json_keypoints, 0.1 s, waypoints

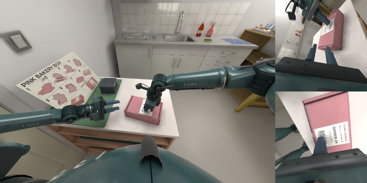R 430 -10 93, 4 20 -98, 98 -21 0, 0. L 415 153 130, 55 -77 -31, -39 9 -92, 31. Base. Head 6 43. Camera 111 8 534, 72 7 -69, 10 -100 0
{"right": {"points": [424.5, -34.3, 210.9, 419.9, -8.2, 93.4, 439.5, -12.4, 93.5]}, "left": {"points": [348.9, 246.1, 167.2, 405.4, 155.6, 106.7, 425.2, 151.1, 153.0]}, "base": [0.0, 0.0, 0.000], "head": [0.100, 0.758]}

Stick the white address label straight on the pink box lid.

{"right": {"points": [423.8, -38.3, 220.9, 419.3, -12.3, 103.4, 438.9, -16.5, 103.5]}, "left": {"points": [349.6, 249.2, 170.2, 404.9, 158.9, 106.9, 427.1, 154.0, 158.7]}, "base": [0.0, 0.6, 0.000], "head": [0.088, 0.750]}
